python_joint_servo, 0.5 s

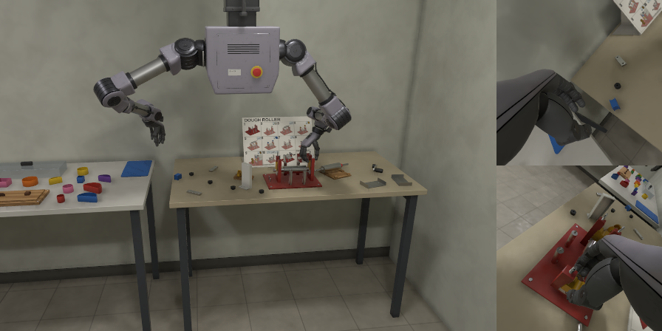R joints -14 37 101 63 -90 -87, 272 -401 125, -9 -18 -98, -9 98 -17, 33, tips 15 24 125, 23 72 126, 5 72 126, -13 70 121, -33 69 109. L joints -46 62 126 25 -32 26, 318 385 231, 1 0 -100, -94 34 -1, 31, tips 15 -24 124, 23 -70 125, 5 -70 125, -13 -70 121, -33 -71 109. Torso joints 682. Base. Camera -1705 187 822, 93 -12 -34, -13 -99 0
right.servo_j([-0.242, 0.649, 1.769, 1.103, -1.566, -1.520])
right.gripper.move(0.033)
right.move_thumb(0.015, 0.024, 0.125)
right.move_index(0.023, 0.072, 0.126)
right.move_middle(0.005, 0.072, 0.126)
right.move_ring(-0.013, 0.070, 0.121)
right.move_little(-0.033, 0.069, 0.109)
left.servo_j([-0.798, 1.075, 2.197, 0.435, -0.559, 0.448])
left.gripper.move(0.031)
left.move_thumb(0.015, -0.024, 0.124)
left.move_index(0.023, -0.070, 0.125)
left.move_middle(0.005, -0.070, 0.125)
left.move_ring(-0.013, -0.070, 0.121)
left.move_little(-0.033, -0.071, 0.109)
torso.move(0.682)
base.move(0.000, 0.000, 0.000)

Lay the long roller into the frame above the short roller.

right.servo_j([-0.456, 1.119, 1.845, 1.562, -1.113, -1.255])
right.gripper.move(0.032)
right.move_index(0.023, 0.070, 0.126)
right.move_middle(0.005, 0.071, 0.126)
right.move_little(-0.033, 0.071, 0.109)
left.servo_j([-0.802, 1.081, 2.196, 0.429, -0.554, 0.458])
left.move_index(0.022, -0.070, 0.125)
left.move_middle(0.005, -0.069, 0.125)
left.move_ring(-0.012, -0.070, 0.121)
